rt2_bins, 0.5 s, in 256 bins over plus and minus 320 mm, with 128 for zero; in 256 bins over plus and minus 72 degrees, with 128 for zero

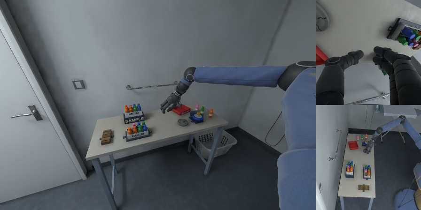R 847 -354 169, 38 29 -88, -21 95 22, 26, tips 0 -25 176, 15 23 178, -15 23 178. Base. Head -19 26. Camera 142 -38 599, 85 -29 -44, -33 -94 0

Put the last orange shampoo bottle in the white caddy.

0 127 74 128 127 128 108 212 128 128 128 128 128 128 128 128 128 128 128 128 128 128
